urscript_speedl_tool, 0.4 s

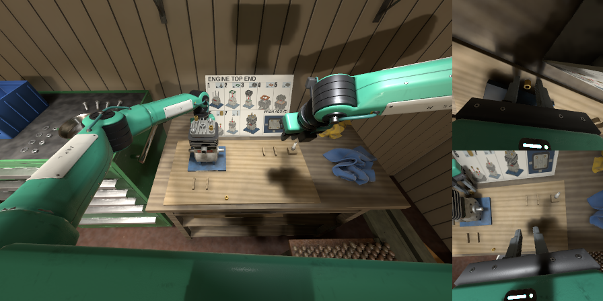R 199 377 367, -5 91 41, 99 0 11, 23. L -101 611 574, 9 96 -26, 95 0 30, 31. Base. Head 2 50. Camera 641, 0 77 64, 100 0 0

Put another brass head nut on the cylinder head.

speedl(in_tool([0.000, 0.000, 0.000, 0.00, 0.00, 0.00]), a=5) # right
rq_move(202) # right
speedl(in_tool([0.002, 0.000, 0.006, 0.00, 0.00, 0.00]), a=5) # left
rq_move(183) # left
set_base([0.000, 0.000, 0.000])
set_head([0.00, 0.00])
